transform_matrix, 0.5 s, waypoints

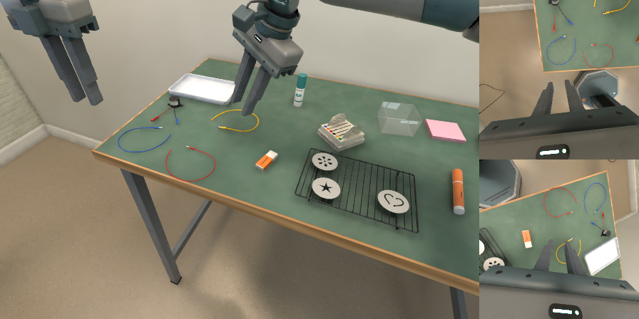R 617 117 123, 8 31 -95, 63 72 29, 30. L 510 400 167, -1 0 -100, -11 -99 0, 30. Camera 136 19 427, 70 15 -69, 21 -98 0
right matrix: -0.771 0.631 0.081 0.617 0.621 0.719 0.312 0.117 0.138 0.291 -0.947 0.123; gripper: 0.030
left matrix: 0.994 -0.108 -0.014 0.510 -0.108 -0.994 -0.003 0.400 -0.013 0.004 -1.000 0.167; gripper: 0.030

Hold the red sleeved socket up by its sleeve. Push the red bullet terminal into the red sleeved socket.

right matrix: -0.290 0.946 0.147 0.591 0.804 0.157 0.574 0.182 0.519 0.285 -0.806 0.090
left matrix: 0.974 -0.226 -0.003 0.622 -0.226 -0.974 -0.001 0.382 -0.003 0.001 -1.000 0.119
